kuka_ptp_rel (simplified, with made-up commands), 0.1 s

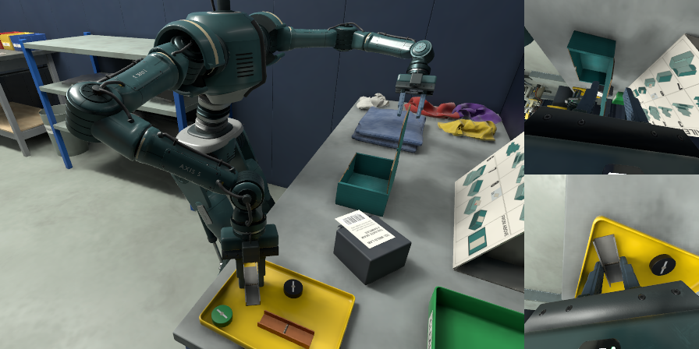R joints 52 83 -81 103 68 -62 85, 368 -476 817, 9 -13 -99, 84 54 0, 30. L joints 89 42 -94 66 129 -70 -75, 581 185 1011, 3 -64 -77, 100 0 4, 44. Torso joints 420. Base. Camera 594 -869 1341, -39 77 -50, 89 45 0

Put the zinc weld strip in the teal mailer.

R: PTP_REL {A1 0.91, A2 1.15, A3 0.95, A4 1.50, A5 0.84, A6 -1.74, A7 -0.30}
R: GRIP(15.4)
L: PTP_REL {A1 0.00, A2 0.12, A3 0.01, A4 0.14, A5 0.00, A6 0.03, A7 0.00}
